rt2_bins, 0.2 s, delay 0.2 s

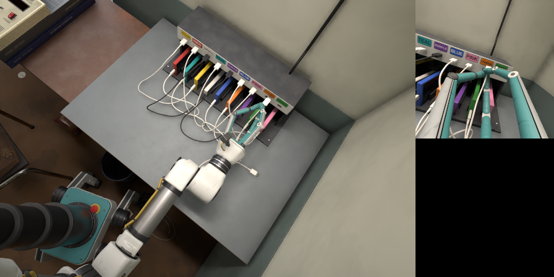R 563 -558 147, 96 -27 1, -26 -95 -19, 0, tips 0 -3 199, 6 -5 199, 0 6 199. Base. Camera 180 -464 841, 32 3 -95, 33 -94 8

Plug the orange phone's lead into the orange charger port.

0 128 128 128 128 128 128 252 128 130 127 124 126 126 132 126 127 128 128 128
